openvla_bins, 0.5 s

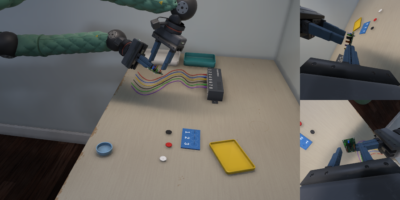R 30 -136 971, -38 80 46, -69 -58 44, 52. L 6 -124 1017, 69 57 -43, -49 82 30, 0. Camera 569, 1 -85 -52

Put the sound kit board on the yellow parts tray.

119 144 135 125 125 130 121 128 127 128 137 136 122 0
